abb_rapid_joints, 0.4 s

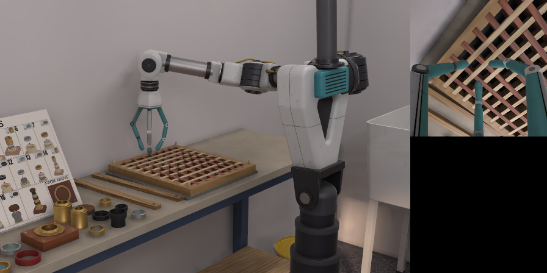R joints 83 13 -68 60 -111 100 28, 661 5 76, 3 0 -100, -97 -26 -2, 44, tips 0 -29 199, 25 14 200, -25 14 199. Torso joints 309. Base. Camera -865 1458 689, 64 -73 -26, -75 -66 0
MoveAbsJ [82.9,12.9,-68.4,60.1,-110.6,99.7,28.1], vmax, fine, tool0;
g_MoveTo 44.5;
Set_thumb [0.0,-28.7,199.2];
Set_index [24.6,14.3,199.6];
Set_middle [-24.8,14.4,199.4];
Set_torso [309.2];
Set_base [0.0,0.0,0.0];

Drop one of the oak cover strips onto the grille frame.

MoveAbsJ [83.7,6.8,-72.1,63.0,-107.5,100.0,-1.5], vmax, fine, tool0;
g_MoveTo 44.6;
Set_thumb [0.0,-28.8,199.2];
Set_index [24.7,14.4,199.5];
Set_middle [-24.9,14.6,199.3];
Set_base [0.0,-0.1,0.0];
